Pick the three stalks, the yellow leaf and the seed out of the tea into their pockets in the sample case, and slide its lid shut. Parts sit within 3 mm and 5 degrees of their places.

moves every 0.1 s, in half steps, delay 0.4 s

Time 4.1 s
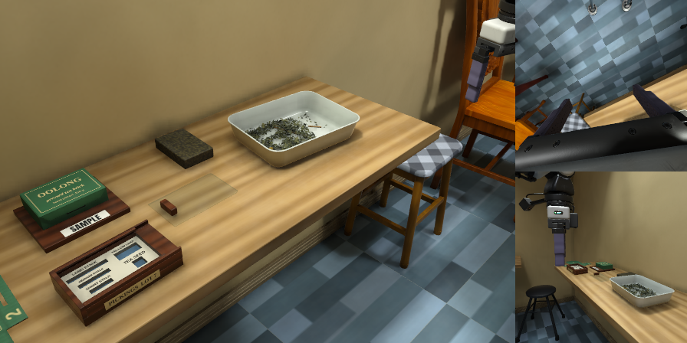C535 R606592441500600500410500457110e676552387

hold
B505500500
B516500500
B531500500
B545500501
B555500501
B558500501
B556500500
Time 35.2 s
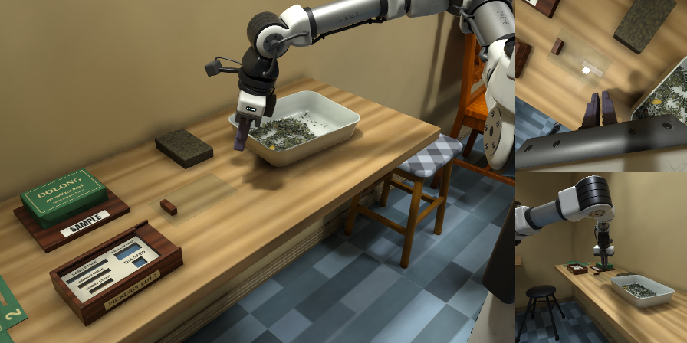C535 R492623451475597502507500600006e592549460

R576500607502532504500
R573504602502530504500
R561522588504526503500
R548542568504522503500
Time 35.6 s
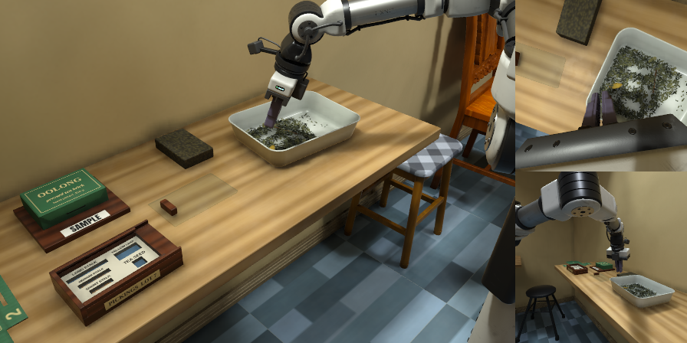C535 R508623474471595509531501595006e611550457

R529552541502516504500
R516552521501510502500
R504540507
R498526501502502499500
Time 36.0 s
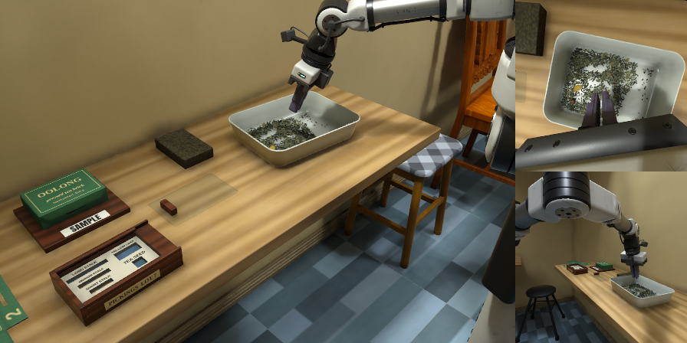C535 R521626495471594516550500587006e621553454

R499514498
hold
hold
R500500500
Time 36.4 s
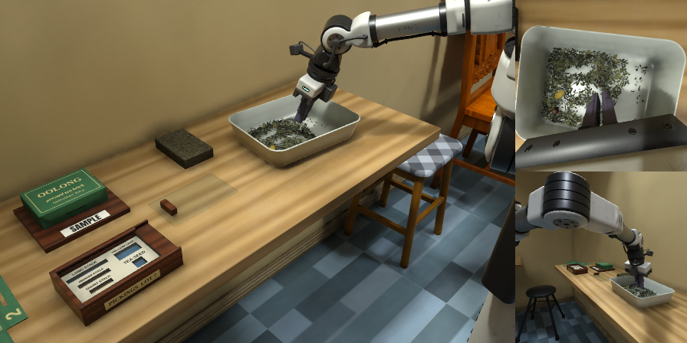C535 R524636499471594518555501584006e622558454

hold
hold
hold
hold
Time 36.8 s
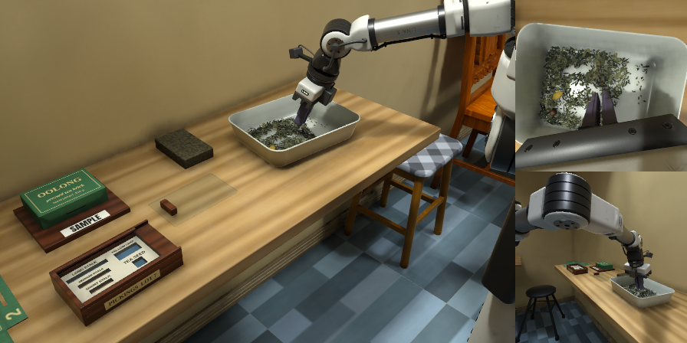C535 R524637499472594519555500583006e622559455

hold
hold
hold
hold
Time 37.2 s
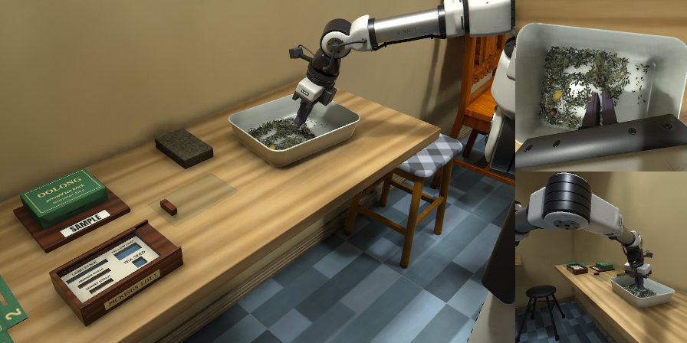C535 R524637499472594519555500583006e622559455

hold
hold
R490506507500500500503
R481512515
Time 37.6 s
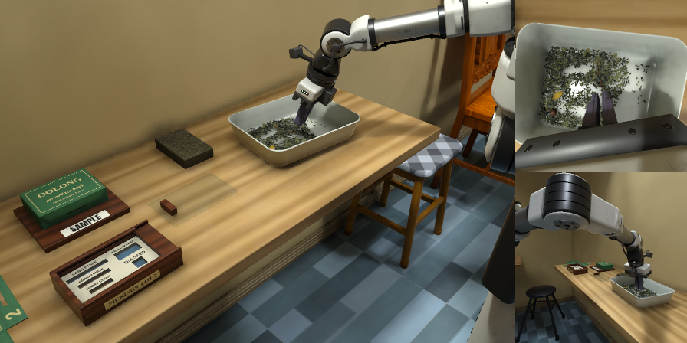C535 R524637499472594519555500583006e622559455

R469520523
R466522525500498500500
R474524519
R488522511
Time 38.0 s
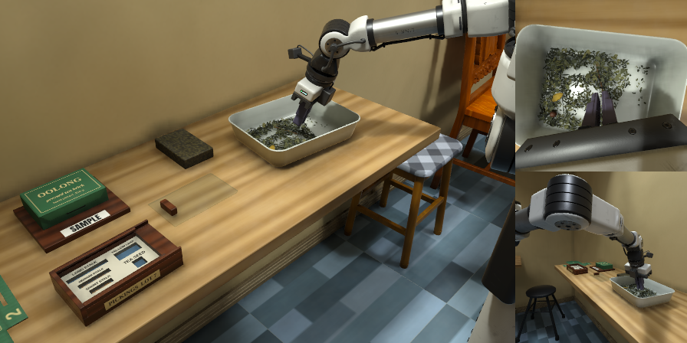C535 R523638500472594519555500583006e621559455

R497516504
R502512499
R506508494
R511504494
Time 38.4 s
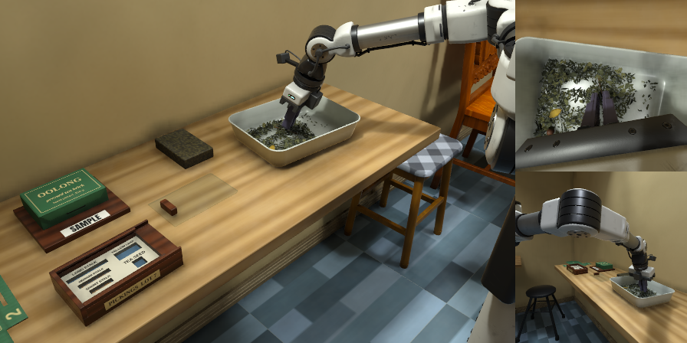C535 R517643504472594518555500584007e614563458

R512504493
R511504494
R507504496
hold
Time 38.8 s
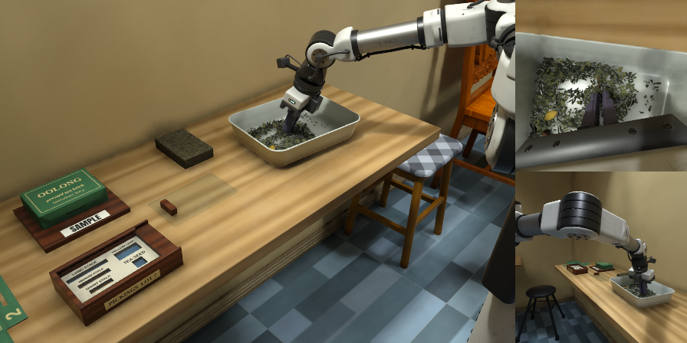C535 R518645503471594518555500584007e614565459

hold
hold
hold
hold
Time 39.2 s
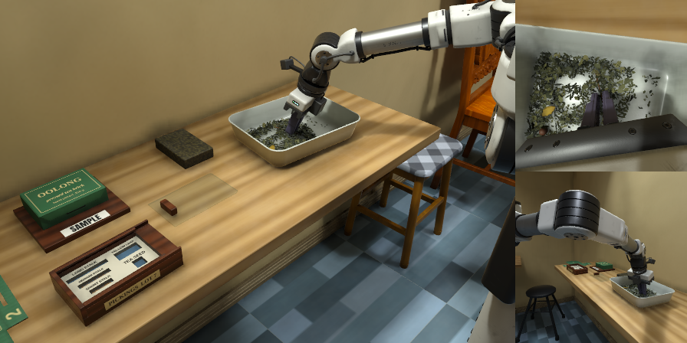C535 R520645503471594519555500584007e616564458

hold
R499502498500500500497
hold
hold
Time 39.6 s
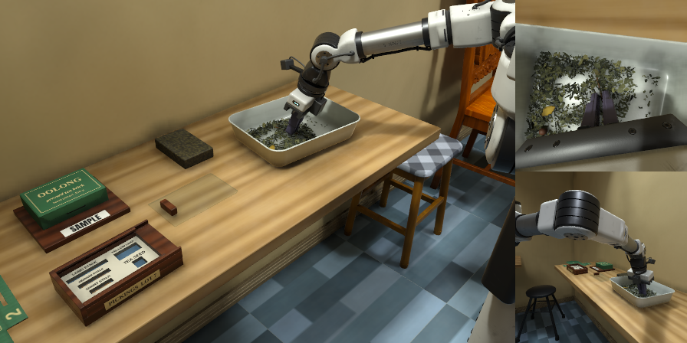C535 R520645503471594518555500584007e616564458

R500502500
hold
hold
hold
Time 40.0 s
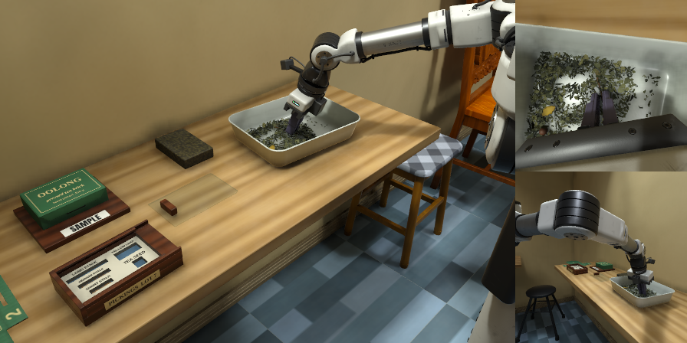C535 R520645502471594519555500584007e616564458

hold
hold
hold
hold
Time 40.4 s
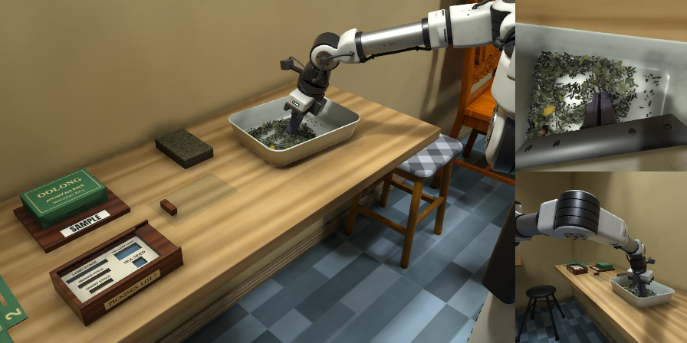C535 R519645502471594518555500584003e616564458

hold
hold
R500490500
R500476500
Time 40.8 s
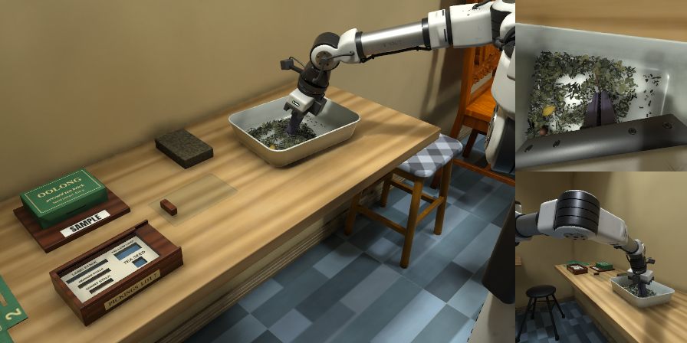C535 R520645502471594518555500584003e616564458

R498452501
R496432497500504500500
R482416480500512500500
R466412457500520500500
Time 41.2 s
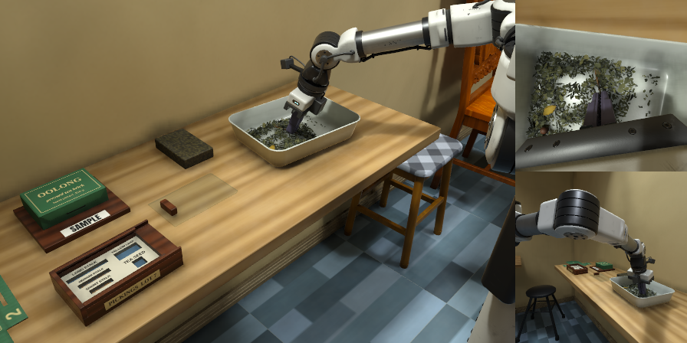C535 R520644502472594518555500584003e616564458

R444438430499530498500
R428470412496538497500
R420492402496540497500
R419500400497542499500e414496517
